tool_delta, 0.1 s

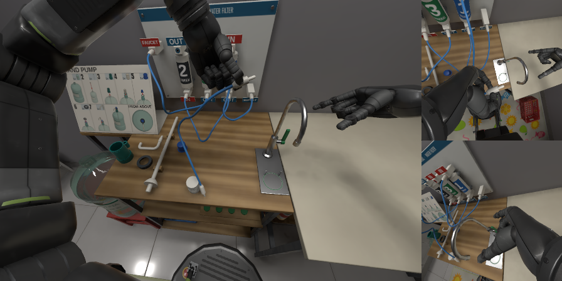R 280 237 278, -85 52 -3, 14 28 95, 72, tips 15 -12 123, 15 106 124, 6 44 74, -10 40 66, -21 39 60. L 53 151 268, 50 59 -63, -8 -70 -71, 3, tips 18 -33 106, 18 -57 108, 6 -46 62, -10 -43 55, -22 -42 51. Base. Head 18 39. Camera 481, -4 75 66, 100 6 0

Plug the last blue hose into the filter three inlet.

R500500500500500500499t500500500i500500500m500500500r500500500l500500500 L515499468499520480497t501489494i502512493m500500500r500501500l500500501 B500500500
